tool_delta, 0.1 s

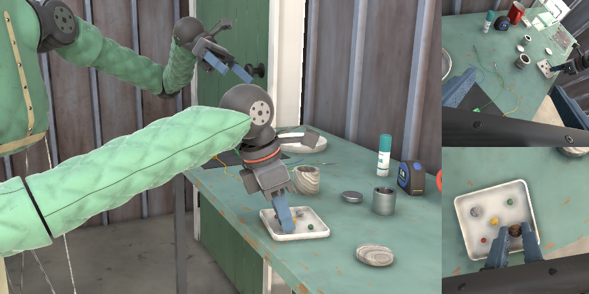R 111 349 738, 34 94 5, 14 0 -99, 19. L 39 154 1183, 60 47 -65, -56 -32 -76, 110. Camera 372, 0 28 96, 100 0 0

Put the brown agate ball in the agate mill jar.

R501499498500500500496 L500500500500500500500
